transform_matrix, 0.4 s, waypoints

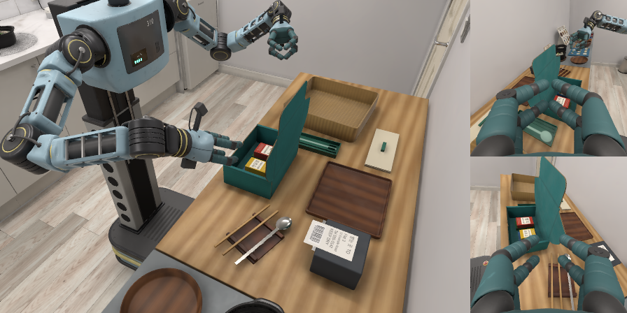R 538 -248 249, 40 75 -52, 92 -35 21, 29, tips 19 -21 132, 19 24 132, -19 23 131, -19 -23 131. L 513 210 313, 40 -87 -27, -92 -38 -12, 2, tips 19 12 128, 19 -7 127, -19 -8 127, -19 7 127. Base. Camera 810 -779 730, -33 69 -65, 90 43 0
right matrix: 0.025 0.915 0.402 0.538 0.557 -0.347 0.754 -0.248 0.830 0.205 -0.519 0.249; gripper: 0.029; thumb: 0.019 -0.021 0.132; index: 0.019 0.024 0.132; middle: -0.019 0.023 0.131; ring: -0.019 -0.023 0.131
left matrix: 0.000 -0.916 0.402 0.513 -0.300 -0.384 -0.874 0.210 0.954 -0.121 -0.274 0.313; gripper: 0.002; thumb: 0.019 0.012 0.128; index: 0.019 -0.007 0.127; middle: -0.019 -0.008 0.127; ring: -0.019 0.007 0.127
base: 0.000 0.000 0.000

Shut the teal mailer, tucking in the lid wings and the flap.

right matrix: 0.030 0.915 0.403 0.593 0.556 -0.351 0.754 -0.232 0.831 0.201 -0.519 0.212; gripper: 0.018; thumb: 0.019 -0.019 0.131; index: 0.019 0.019 0.131; middle: -0.019 0.018 0.131; ring: -0.019 -0.018 0.131
left matrix: 0.003 -0.930 0.367 0.589 -0.479 -0.323 -0.816 0.198 0.878 -0.174 -0.447 0.236; gripper: 0.021; thumb: 0.019 0.018 0.131; index: 0.019 -0.019 0.131; middle: -0.019 -0.019 0.131; ring: -0.019 0.019 0.131
